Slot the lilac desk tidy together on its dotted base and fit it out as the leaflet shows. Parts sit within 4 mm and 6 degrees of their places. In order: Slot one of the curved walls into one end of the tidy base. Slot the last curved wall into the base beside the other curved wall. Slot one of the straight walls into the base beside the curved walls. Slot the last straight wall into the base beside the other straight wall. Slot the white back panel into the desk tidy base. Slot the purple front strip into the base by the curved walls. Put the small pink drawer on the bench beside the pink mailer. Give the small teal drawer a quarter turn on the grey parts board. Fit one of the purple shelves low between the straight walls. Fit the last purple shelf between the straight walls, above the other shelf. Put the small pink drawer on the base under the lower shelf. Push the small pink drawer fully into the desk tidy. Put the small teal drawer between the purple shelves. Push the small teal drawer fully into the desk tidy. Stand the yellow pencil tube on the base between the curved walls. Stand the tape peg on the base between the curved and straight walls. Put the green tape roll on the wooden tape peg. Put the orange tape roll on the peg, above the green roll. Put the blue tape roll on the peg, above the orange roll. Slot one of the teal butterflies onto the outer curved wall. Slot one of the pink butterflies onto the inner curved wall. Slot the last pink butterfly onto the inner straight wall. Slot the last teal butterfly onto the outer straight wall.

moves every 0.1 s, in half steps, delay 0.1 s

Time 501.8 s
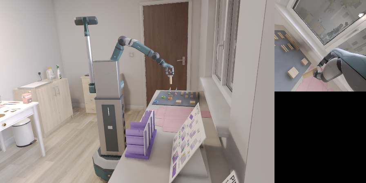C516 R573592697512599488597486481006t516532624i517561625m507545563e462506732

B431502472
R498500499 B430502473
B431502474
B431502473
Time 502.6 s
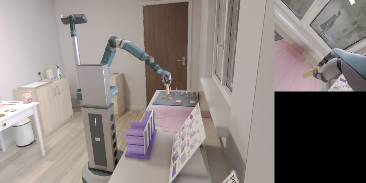C516 R552592616510599487593486466006t516532624i517561625m507545563e448506668

B451501480
B457501483
R500500503 B465501486
B472500490
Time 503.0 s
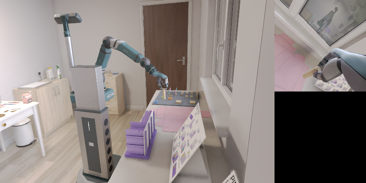C516 R542592587509599486591486460006t516532624i517561625m507545563e441506644

B479500494
B488500495
B495500497
B495500501
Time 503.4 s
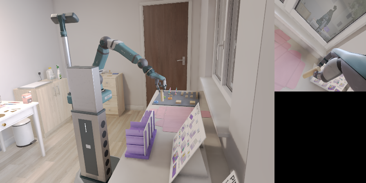C516 R538592578509599486590486458006t516532624i517561625m507545563e437506635

B489500505
Rt503516495i501485495 B480500511
B471500516
B464500521
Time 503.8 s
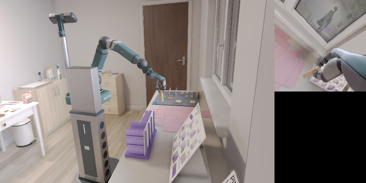C516 R537592575509599486591486460006t516532624i516561625m507545563e435506631

R500498500 B457499525
B451499528
R500500500 B445499530
B441498532
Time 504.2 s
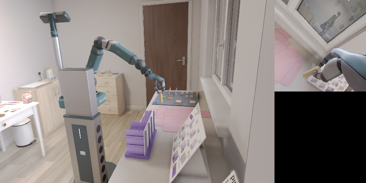C516 R534592567510599487593486467006t517532625i515561625m507545563e429506616

B437498535
B433498535
B431498537
B430497539
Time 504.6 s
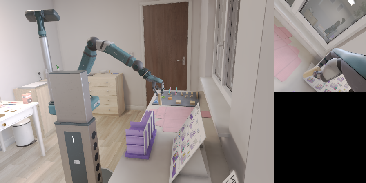C516 R532592557512599488596486476006t517532625i515561625m507545563e422506594

B430497539
Rt500516495 B431497536
B432498535
B434498534
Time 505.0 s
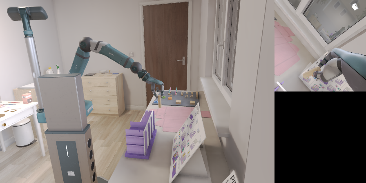C516 R530592543513599490598486489006t517532624i515561625m507545563e417506568

B438498533
B444498530
B449498527
B455499524
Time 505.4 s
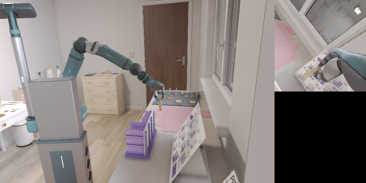C516 R530592532514599491599486499006t516532624i515561625m507545563e415506544

B461499519
B468499516
R500500500 B476499513
B485499507
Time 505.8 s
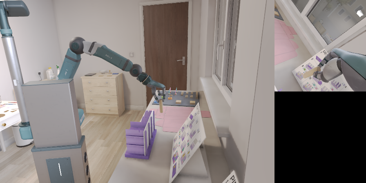C516 R530592524514599492599486505006t516532624i515561625m507545563e415506529

B493500503
hold
hold
hold
